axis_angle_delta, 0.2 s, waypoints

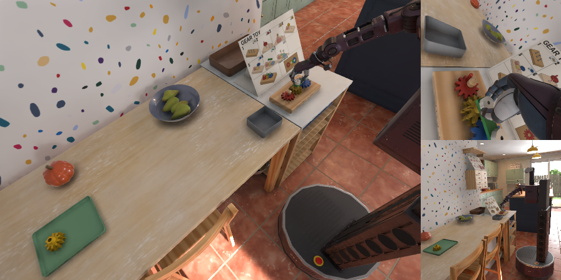R 560 -160 99, 0 0 -100, 74 68 0, 21, tips 13 23 104, 20 56 105, 5 56 104, -8 35 48, -18 35 43. Base. Camera 54 605 809, 54 -25 -81, -55 -83 -11

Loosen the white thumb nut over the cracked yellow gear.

position: 0.0 0.0 0.0; rotation: 0.00 0.00 1.00 16.5; gripper: 0.6; thumb: 0.0 1.0 -0.2; index: -0.1 -0.5 -0.1; middle: 0.0 -0.3 -0.1; ring: 0.0 0.0 0.0; little: 0.0 0.0 0.0
base: 0.0 0.0 0.0
